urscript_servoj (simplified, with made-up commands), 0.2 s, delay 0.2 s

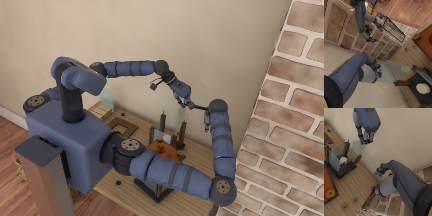R joints 80 85 -59 115 91 -70 12, 477 -366 1204, 5 2 -100, 94 33 6, 38, tips 15 21 124, 24 73 126, 6 74 126, -10 40 66, -21 39 59. L joints 97 -1 -80 68 96 -58 -29, 554 -202 1203, 28 -8 -96, 6 100 -7, 0, tips 15 -42 124, 22 -54 125, 5 -53 125, -10 -41 57, -21 -38 54. Torso joints 781. Base. Camera -450 -606 1994, 71 36 -61, 51 -86 7
right: servoj([1.4040, 1.4896, -1.0239, 2.0115, 1.5903, -1.2288, 0.2059])
right: rq_move(155)
right: set_thumb([0.015, 0.021, 0.124])
right: set_index([0.024, 0.073, 0.126])
right: set_middle([0.006, 0.074, 0.126])
right: set_ring([-0.010, 0.040, 0.066])
right: set_little([-0.021, 0.039, 0.059])
left: servoj([1.6873, -0.0255, -1.3939, 1.1806, 1.6728, -1.0110, -0.5111])
left: rq_move(255)
left: set_thumb([0.015, -0.042, 0.124])
left: set_index([0.022, -0.054, 0.125])
left: set_middle([0.005, -0.053, 0.125])
left: set_ring([-0.010, -0.041, 0.057])
left: set_little([-0.021, -0.038, 0.054])
set_torso([0.781])
set_base([0.000, 0.000, 0.0000])

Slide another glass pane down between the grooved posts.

right: servoj([1.4038, 1.4905, -1.0238, 2.0122, 1.5905, -1.2283, 0.2059])
right: rq_move(154)
right: set_ring([-0.010, 0.041, 0.065])
right: set_little([-0.021, 0.039, 0.058])
left: servoj([1.6833, -0.0211, -1.3964, 1.1900, 1.6678, -1.0070, -0.5063])
left: set_thumb([0.020, -0.073, 0.107])
left: set_index([0.020, -0.039, 0.118])
left: set_middle([0.005, -0.038, 0.116])
left: set_little([-0.019, -0.039, 0.055])
set_base([0.000, 0.000, -0.0001])
